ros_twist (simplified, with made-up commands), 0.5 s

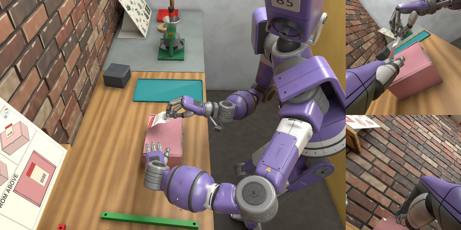R 453 -19 956, 87 0 -50, 50 0 87, 0, tips 15 40 124, 21 50 125, 4 53 124, -13 48 121. L 484 191 869, 4 -20 -98, -18 96 -21, 29, tips 55 -104 74, 27 -143 96, 4 -153 102, -18 -145 97. Base. Camera 395 828 1752, 4 -73 -69, -100 -4 -1

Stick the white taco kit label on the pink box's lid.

right_twist: {linear: {x: 0.001, y: 0.000, z: 0.000}, angular: {x: 0.00, y: 0.00, z: 0.00}}
right_gripper: {position: 0.000}
right_thumb: {thumb_x: 0.000, thumb_y: 0.000, thumb_z: 0.000}
right_index: {index_x: 0.000, index_y: 0.000, index_z: 0.000}
right_middle: {middle_x: 0.000, middle_y: 0.000, middle_z: 0.000}
right_ring: {ring_x: 0.000, ring_y: 0.000, ring_z: 0.000}
left_twist: {linear: {x: 0.000, y: 0.000, z: 0.000}, angular: {x: 0.00, y: 0.00, z: 0.00}}
left_gripper: {position: 0.030}
left_thumb: {thumb_x: 0.000, thumb_y: 0.000, thumb_z: 0.000}
left_index: {index_x: 0.000, index_y: 0.000, index_z: 0.000}
left_middle: {middle_x: 0.000, middle_y: 0.000, middle_z: 0.000}
left_ring: {ring_x: 0.000, ring_y: 0.000, ring_z: 0.000}
cmd_vel: {linear: {x: 0.000, y: 0.000}, angular: {z: 0.000}}
